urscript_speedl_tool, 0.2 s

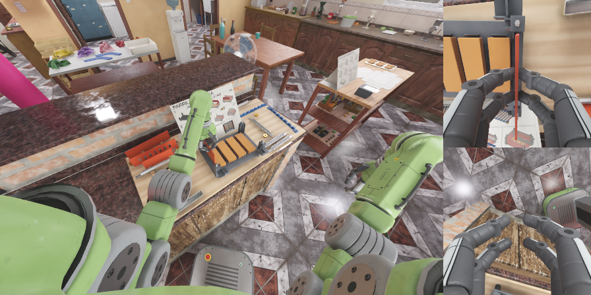R 522 559 245, 0 100 0, -49 0 -87, 16, tips 18 -16 147, 18 16 147, -18 16 147, -18 -16 147. L -68 561 454, 2 100 -2, -87 1 -49, 0, tips 18 6 145, 18 -7 146, -18 -7 146, -18 6 146. Base. Camera 1672, 0 78 63, 100 0 0

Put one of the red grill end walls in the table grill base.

speedl(in_tool([0.000, 0.000, 0.000, 0.00, 0.00, 0.00]), a=5) # right
rq_move(223) # right
set_thumb([0.000, 0.000, 0.000]) # right
set_index([0.000, 0.000, 0.000]) # right
set_middle([0.000, 0.000, 0.000]) # right
set_ring([0.000, 0.000, 0.000]) # right
speedl(in_tool([-0.005, 0.002, 0.015, 0.00, 0.00, 0.00]), a=5) # left
rq_move(255) # left
set_thumb([0.000, 0.000, 0.000]) # left
set_index([0.000, 0.000, 0.000]) # left
set_middle([0.000, 0.000, 0.000]) # left
set_ring([0.000, 0.000, 0.000]) # left
set_base([0.000, 0.000, 0.00])
